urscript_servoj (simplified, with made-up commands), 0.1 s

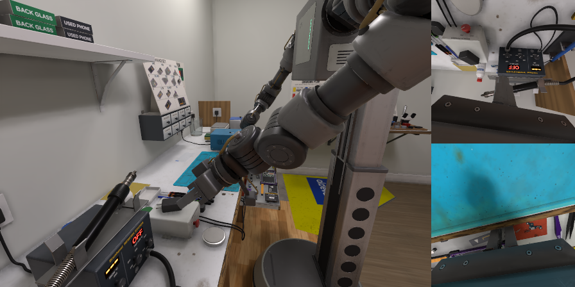R joints 26 36 -78 91 -53 -47 -52, 297 -240 33, 0 0 -100, -10 -100 0, 8. L joints 34 76 -86 110 13 -30 69, 474 461 259, 75 -6 -66, 19 97 13, 0. Torso joints 915. Base. Camera 329 843 528, 16 -94 -30, -99 -16 -3
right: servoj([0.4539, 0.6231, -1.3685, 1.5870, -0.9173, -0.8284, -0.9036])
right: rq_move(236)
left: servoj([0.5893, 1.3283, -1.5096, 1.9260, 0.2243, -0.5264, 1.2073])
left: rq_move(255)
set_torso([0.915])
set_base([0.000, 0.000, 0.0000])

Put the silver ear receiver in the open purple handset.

right: servoj([0.4570, 0.6276, -1.3625, 1.6057, -0.9402, -0.8344, -0.8831])
right: rq_move(243)
left: rq_move(254)
set_base([0.000, 0.000, -0.0004])
